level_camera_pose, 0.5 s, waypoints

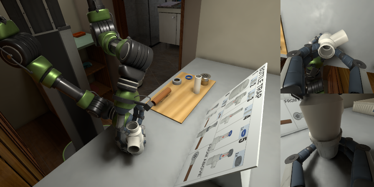R -70 519 390, 45 30 -84, -88 0 -47, 49, tips 0 -33 145, 12 33 146, -12 33 146. L -69 412 384, 1 100 1, -57 1 -82, 36, tips 0 26 145, 12 -27 146, -12 -26 146. Base. Camera 544, -6 59 81, 100 10 0
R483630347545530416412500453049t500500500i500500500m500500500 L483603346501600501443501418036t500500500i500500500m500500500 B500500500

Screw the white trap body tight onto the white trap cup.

R482630348545531416412500453036t500532490i500473491m500472491 L483603346500600500408500460032 B499500500
